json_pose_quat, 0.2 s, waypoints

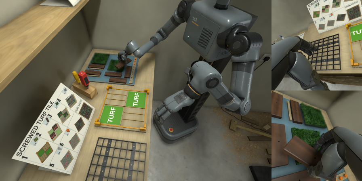R 499 -347 974, 0 -1 -100, 36 -93 1, 43, tips 16 17 123, 26 77 125, 6 77 124, -13 42 57. L 495 321 1188, 0 0 -100, -100 0 0, 96, tips 17 13 122, 29 -106 123, 6 -107 125, -18 -107 121. Base. Camera 753 559 1726, -24 -59 -77, -93 38 0
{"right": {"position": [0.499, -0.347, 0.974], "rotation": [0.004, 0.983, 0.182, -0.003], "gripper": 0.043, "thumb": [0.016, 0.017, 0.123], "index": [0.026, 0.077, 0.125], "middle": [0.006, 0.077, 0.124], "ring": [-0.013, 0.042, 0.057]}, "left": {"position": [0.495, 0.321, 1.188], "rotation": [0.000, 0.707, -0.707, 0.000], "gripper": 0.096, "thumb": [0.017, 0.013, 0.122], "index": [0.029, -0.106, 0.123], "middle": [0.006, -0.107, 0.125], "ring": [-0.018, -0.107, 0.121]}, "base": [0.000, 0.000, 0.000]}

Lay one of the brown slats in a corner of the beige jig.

{"right": {"position": [0.522, -0.246, 0.984], "rotation": [0.001, 0.918, 0.396, 0.000], "gripper": 0.028, "thumb": [0.018, 0.030, 0.121], "index": [0.025, 0.070, 0.124], "middle": [0.006, 0.071, 0.123]}, "left": {"position": [0.494, 0.323, 1.188]}}
